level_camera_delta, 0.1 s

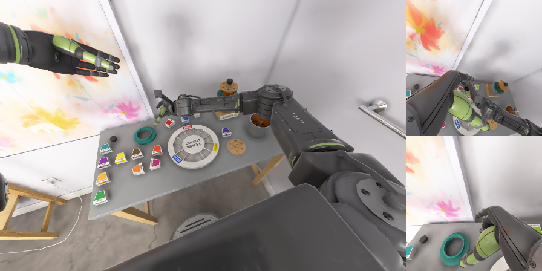R -224 464 477, -70 71 -7, -11 -1 99, 72, tips 15 -12 123, 15 105 123, 6 43 74, -10 40 66, -21 39 60. L -229 163 351, 85 48 22, 40 -31 -86, 96, tips 15 12 123, 21 -106 124, 4 -106 125, -13 -107 122, -28 -104 102. Base. Camera 607, 0 80 60, 100 0 0

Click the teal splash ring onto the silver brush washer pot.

R452539501502497496499t500500500i500500500m500500500r500500500l500500500 L500500500500500500500 B500500500
